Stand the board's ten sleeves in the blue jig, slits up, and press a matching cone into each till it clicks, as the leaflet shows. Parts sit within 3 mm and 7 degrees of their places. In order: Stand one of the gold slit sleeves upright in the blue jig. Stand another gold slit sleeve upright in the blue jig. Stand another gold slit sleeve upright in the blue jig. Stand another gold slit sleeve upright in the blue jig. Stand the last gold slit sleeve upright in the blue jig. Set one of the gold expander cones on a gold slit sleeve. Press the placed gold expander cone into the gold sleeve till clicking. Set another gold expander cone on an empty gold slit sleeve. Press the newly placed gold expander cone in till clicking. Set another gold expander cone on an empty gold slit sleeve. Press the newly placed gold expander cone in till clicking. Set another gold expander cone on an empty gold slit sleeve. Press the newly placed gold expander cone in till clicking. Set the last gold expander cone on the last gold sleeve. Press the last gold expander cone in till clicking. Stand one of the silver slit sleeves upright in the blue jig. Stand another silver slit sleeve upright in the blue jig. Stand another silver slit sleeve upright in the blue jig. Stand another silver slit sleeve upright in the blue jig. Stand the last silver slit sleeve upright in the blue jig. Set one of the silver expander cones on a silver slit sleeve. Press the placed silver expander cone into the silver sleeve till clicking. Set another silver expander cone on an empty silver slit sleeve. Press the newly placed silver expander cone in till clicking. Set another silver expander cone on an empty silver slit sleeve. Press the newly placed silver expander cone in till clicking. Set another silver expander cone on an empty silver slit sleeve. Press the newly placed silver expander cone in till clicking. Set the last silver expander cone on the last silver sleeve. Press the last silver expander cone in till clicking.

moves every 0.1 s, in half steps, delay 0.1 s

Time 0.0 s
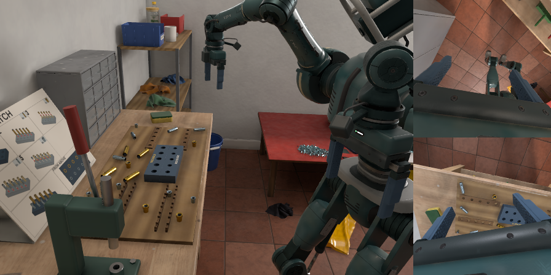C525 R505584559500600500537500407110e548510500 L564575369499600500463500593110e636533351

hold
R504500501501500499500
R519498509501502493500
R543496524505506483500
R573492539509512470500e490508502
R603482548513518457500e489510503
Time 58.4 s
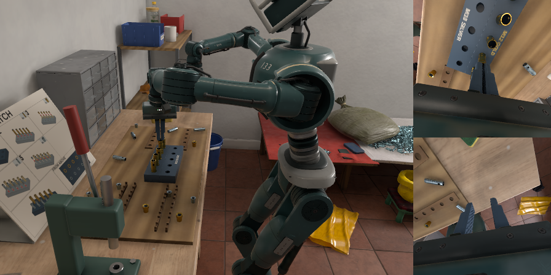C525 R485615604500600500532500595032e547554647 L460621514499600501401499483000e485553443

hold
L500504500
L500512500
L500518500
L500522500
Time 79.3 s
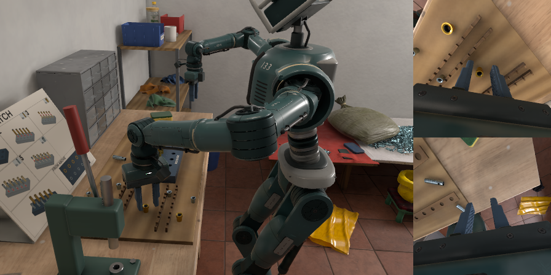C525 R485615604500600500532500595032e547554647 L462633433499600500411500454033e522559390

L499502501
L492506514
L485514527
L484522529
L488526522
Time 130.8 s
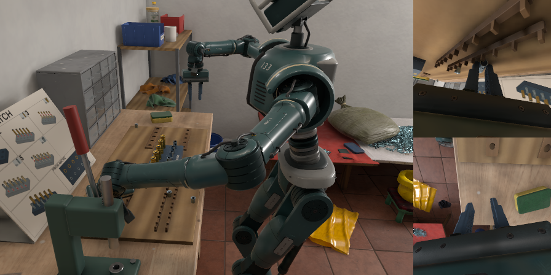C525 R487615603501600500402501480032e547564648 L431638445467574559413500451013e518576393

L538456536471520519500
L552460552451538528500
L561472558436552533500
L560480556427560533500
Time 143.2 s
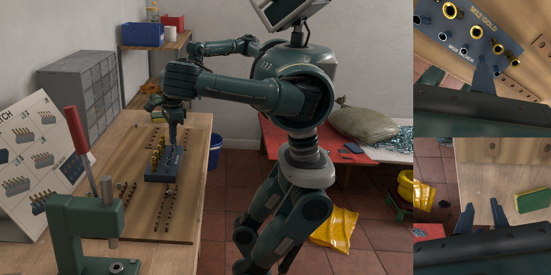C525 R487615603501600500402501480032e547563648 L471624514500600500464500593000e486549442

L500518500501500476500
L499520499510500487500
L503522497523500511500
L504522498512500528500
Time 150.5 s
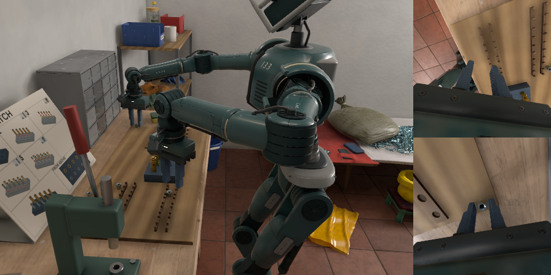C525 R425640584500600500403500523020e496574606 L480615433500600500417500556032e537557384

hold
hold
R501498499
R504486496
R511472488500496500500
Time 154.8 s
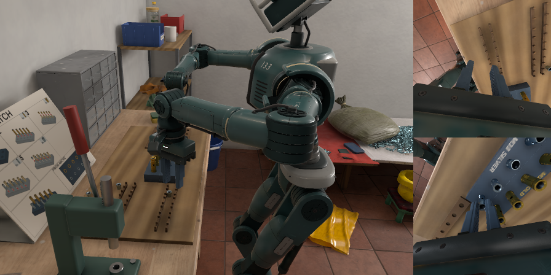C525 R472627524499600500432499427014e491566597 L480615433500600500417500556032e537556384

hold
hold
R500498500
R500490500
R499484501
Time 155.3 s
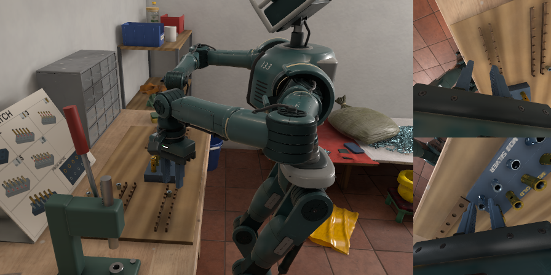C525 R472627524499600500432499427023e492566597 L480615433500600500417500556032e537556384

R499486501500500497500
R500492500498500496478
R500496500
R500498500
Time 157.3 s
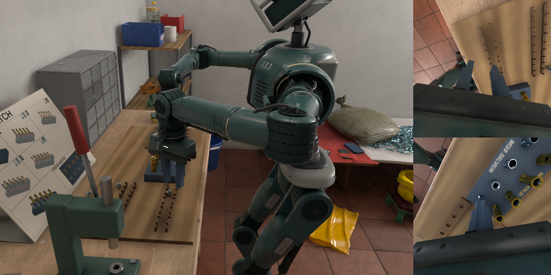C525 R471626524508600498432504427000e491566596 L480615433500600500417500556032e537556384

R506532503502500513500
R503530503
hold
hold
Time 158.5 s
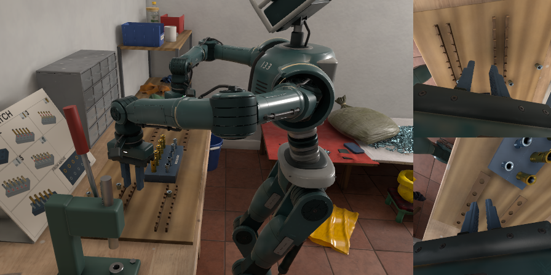C525 R477619550500600499420500440024e507561623 L446624440501600500405501530029e505553404

R520488615501532499500 L379542523500468503500
R519490606501530499500 L392538521500474503500
R517490607500528500500 L410532517500480503500
R519490617500530500500 L435524513500488503500
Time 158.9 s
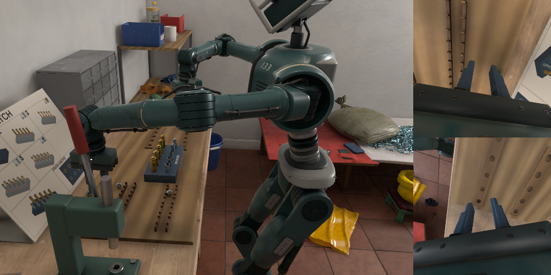C525 R481617571500600499409500458032e520561635 L425631445501600501401501510029e493559420

R522492620501526499500 L463514507
R522494617501522499500
R515500594501516499500
R510502562
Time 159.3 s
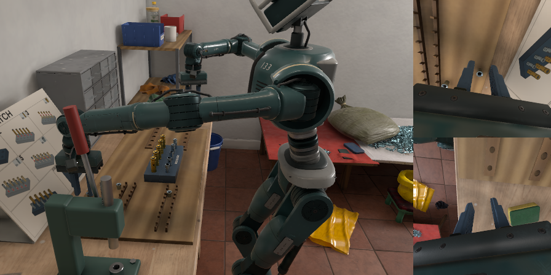C525 R485615595501600499403500475032e541562646 L416635447501600501400501505029e487565431

R505504530501504501500
hold
hold
hold
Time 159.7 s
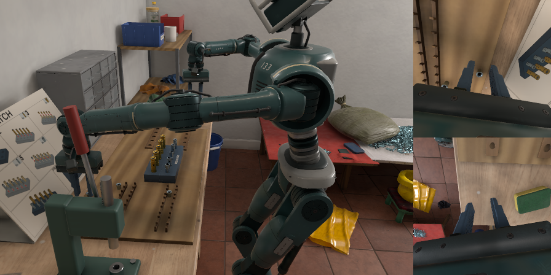C525 R487615604500600499402500480032e548563648 L416635447500600501400500505029e487564431

hold
L499504516
L499510530
L501518534499500499500
L501522525
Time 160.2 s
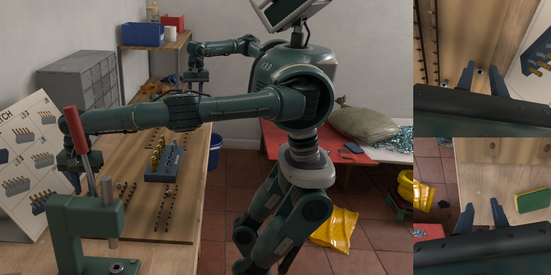C525 R487615604500600500402500480032e548563648 L416636451500600501400500505029e487565433

L500520514
L500514506500500500471
hold
L500502500
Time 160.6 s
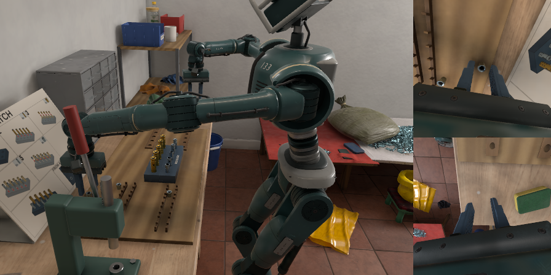C525 R487615604500600500402500480032e548563648 L416640453501600500400501505024e486567435

hold
hold
hold
L500498500
L500484500500502500500
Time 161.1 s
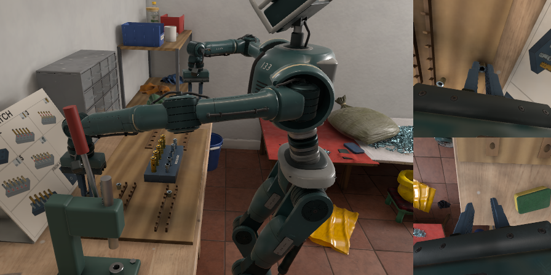C525 R487615604500600500402500480032e548563648 L416640453501600500400501505014e486567435

L503464503501506501500
L520436519506522503500
L541416538510542507500e527436440
L563416559514562511500
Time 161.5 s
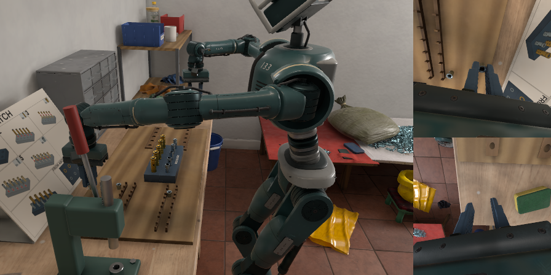C525 R487615604500600500402500480032e548563648 L418630456499600503401499515014e487562431

L580434573515574514500
L590454582515582517500
L593464588513582521500
L596476591512574522500
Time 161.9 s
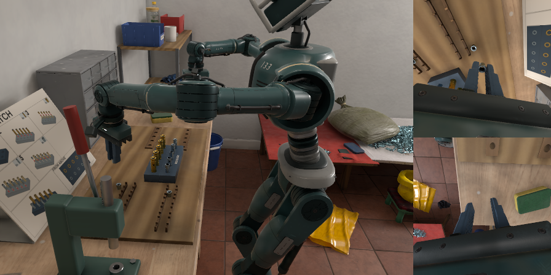C525 R487615604500600500402500480032e548563648 L435617471492599515423484562014e495552417

L596486591509562520500
L597498592506542511500e503488500
L594510589503520506500
L586526581501508501500
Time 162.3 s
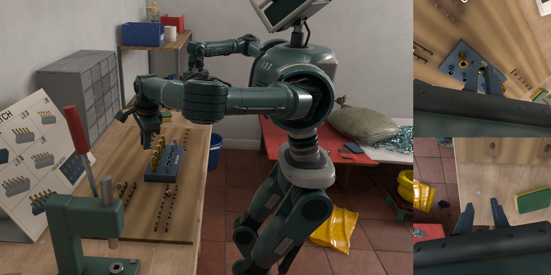C525 R487615604500600500402500480032e548563648 L457615491487596524455473585014e498550413

L574538567
L548538543
L520530519
L506518505
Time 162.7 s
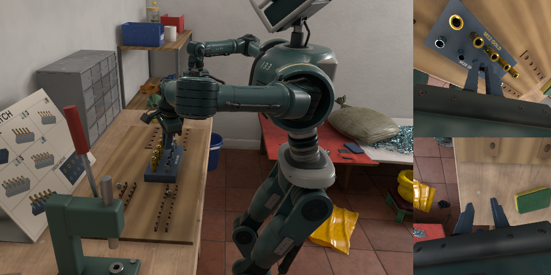C525 R487615604500600500402500480032e548563648 L467622501487596524456472585014e495551418

hold
hold
hold
L510504504506496508500
L521508509513494515500
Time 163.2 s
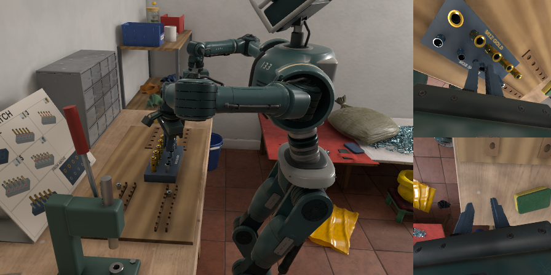C525 R487615604500600500402500480032e548563648 L468623501487596524456472585014e495552418

L521510506510496512500
L509508503
L501506499499500499500
L501502499496500496500
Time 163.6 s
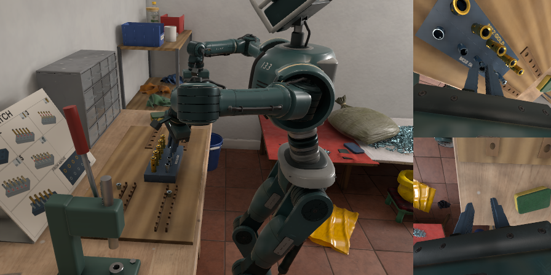C525 R487615604500600500402500480032e548563648 L471625503479593530456464582014e496553415

L501500499484500491500
L500500500473500485500
L497502503466500481500
L497500503461500480500e466474583
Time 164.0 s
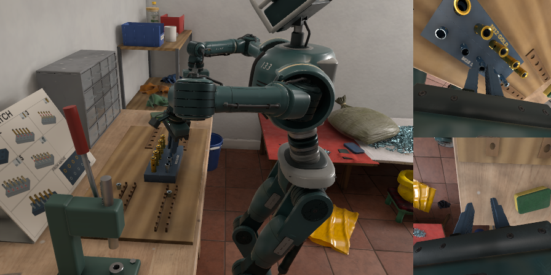C525 R487615604500600500402500480032e548563648 L471626502487598517454479586014e491550425

L500500503467500483500
L500500503477500487500
L500506500488500492500
L500508500
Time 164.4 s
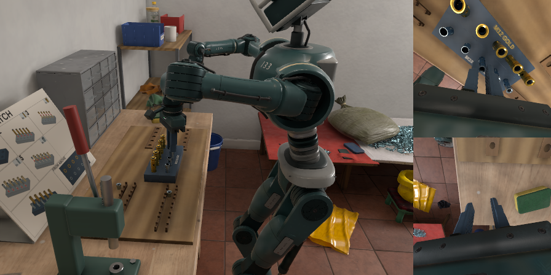C525 R487615604500600500402500480032e548563648 L471626503498600496453502588014e487548436

hold
hold
L500504500500500500510
L500504500500500500508
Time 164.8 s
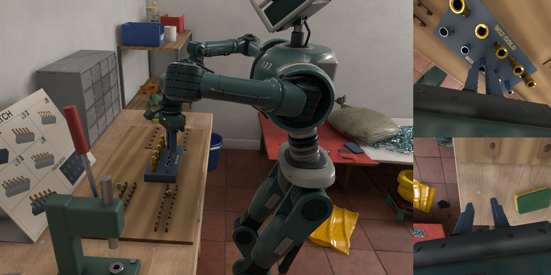C525 R487615604500600500402500480032e548563648 L471626503499600495453503588014e487548436

hold
hold
L500498500
L500490500
L500482500
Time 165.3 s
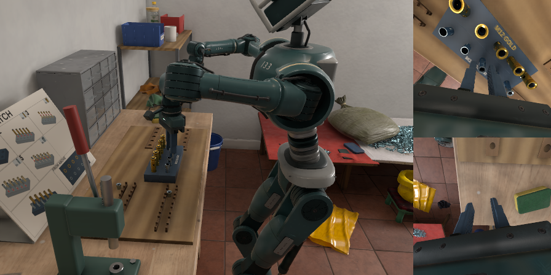C525 R487615604500600500402500480032e548563648 L471627503499600495453503588022e487549436

L500484500506500500500
L497490500510500498478
L497496500508500497500
hold
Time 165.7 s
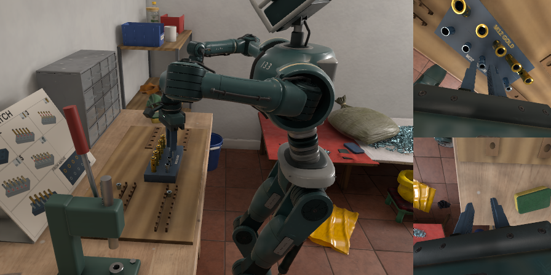C525 R487615604500600500402500480032e548563648 L471624503499600499453501588016e488548434

hold
hold
L500508500
L500514500500500497500
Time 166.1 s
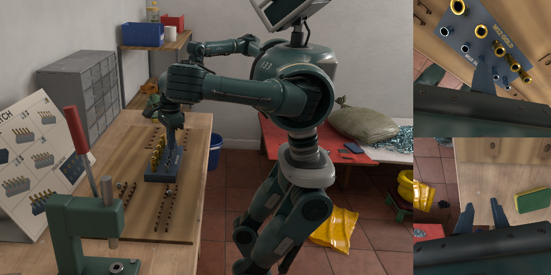C525 R487615604500600500402500480032e548563648 L471624503500600500453500588000e488548433

L500516500500500486500
L499516499502500477500
L500512497514500494500
L503512497520500516500
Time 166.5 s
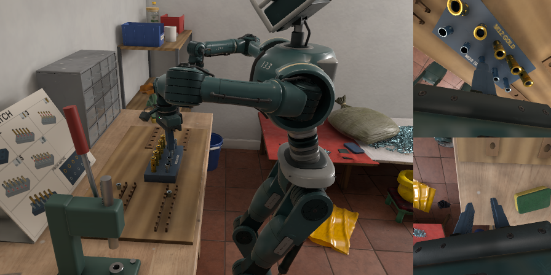C525 R487615604500600500402500480032e548563648 L470625503508600501453503588000e487551434

L504512498507500531500
L504512501484498529500
L500512503469498507500
L499512501467500483500
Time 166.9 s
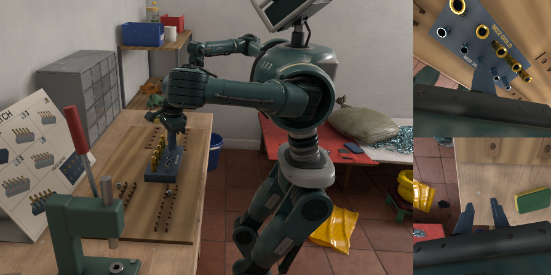C525 R487615604500600500402500480032e548563648 L471625503491600501453494588000e488548434

L496512499491500469500
L497514497515500470500e500530483
L500520497518500492500e506518470
L503528497509500514500e506502479
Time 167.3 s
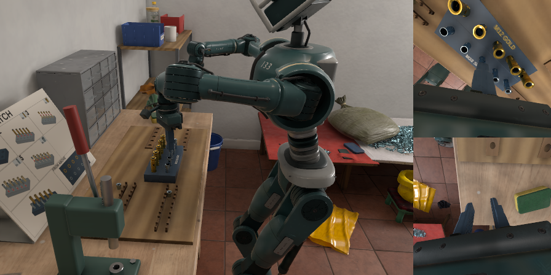C525 R487615604500600500402500480032e548563648 L470625503509600498453506588000e487550435

L503530497502500516500
hold
hold
L501528499499500499500
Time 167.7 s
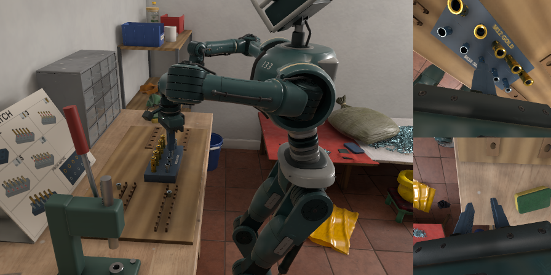C525 R488615604500600500402500480032e548563648 L470626503500600501453499588000e488549433

hold
hold
L501502493
L501482484
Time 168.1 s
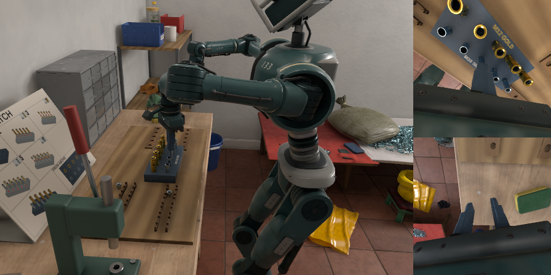C525 R488615604500600500402500480032e548563648 L470626503500600500453500588000e488549434

L499472455500504500500
L496476419501508501519
L496494391500512500500
L494512381500514500500e555508406
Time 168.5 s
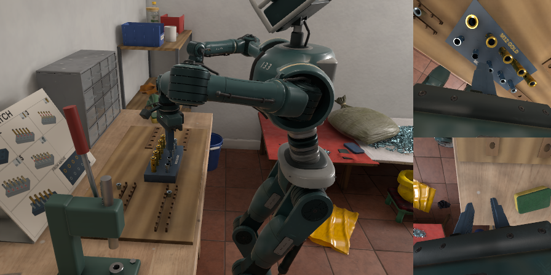C525 R487615604500600500402500480032e548563648 L470622494500600500455500589000e492547425

L494522379500516500500e560514413
L494530381500516500500e563520419
L496540391500514500500e556526435
L497546410500510500500
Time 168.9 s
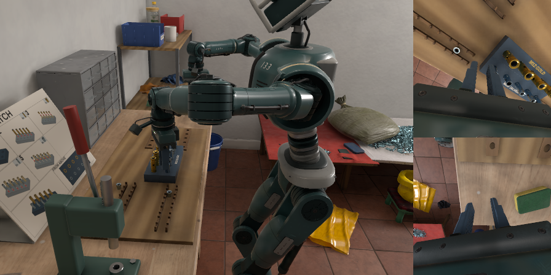C525 R487615604500600500402500480032e548563648 L468625469500600500465500594019e504550406

L497540442
L498528473
L498514493
hold
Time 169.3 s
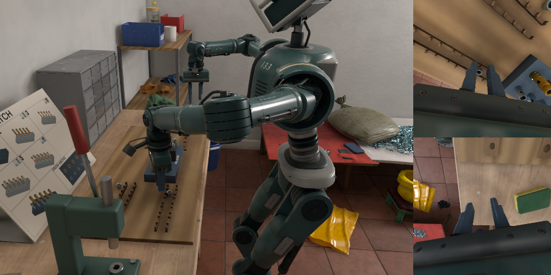C525 R487615604500600500402500480032e548563648 L468633456500600500470499595019e510555399

hold
hold
L510500504
L520502508
L527506509500502500500
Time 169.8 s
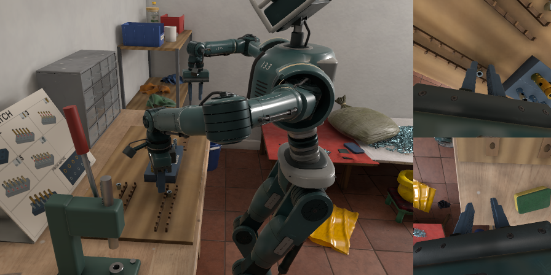C525 R487615604500600500402500480032e548563648 L469634456500600500469500595019e511555398

L529510511
L520512508
L510510504
hold
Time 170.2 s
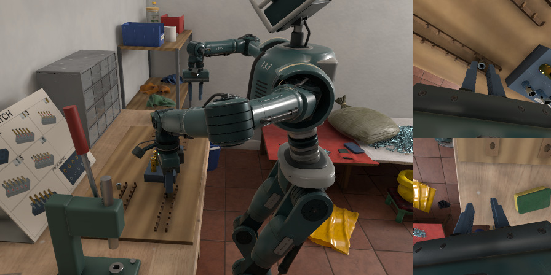C525 R487615604500600500402500480032e548563648 L473636458499600500470500595019e511556398

hold
hold
L500502500
L500504500
L500506500
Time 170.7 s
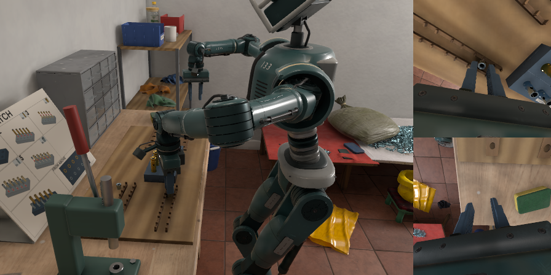C525 R487615604500600500402500480032e548563648 L474637458500600500470500595019e511556398

L500508500499498501500
L500510500
L500512500500500500500
L500510500
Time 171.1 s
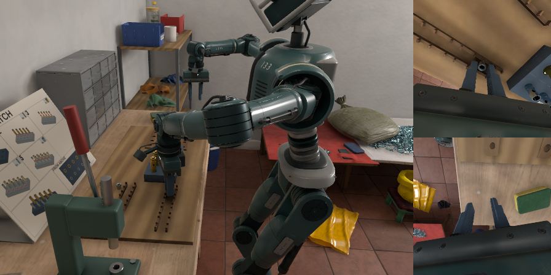C525 R487615604500600500402500480032e548563648 L474639458499600500470500595019e511557398

L500506500500500500481
hold
hold
hold
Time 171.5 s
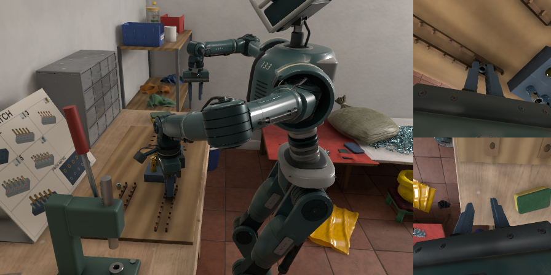C525 R487615604500600500402500480032e548563648 L474639458499600500470500595014e511557398

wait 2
L500484500
L499466504
L492444529507502501500
L486432558514506502500e488468516
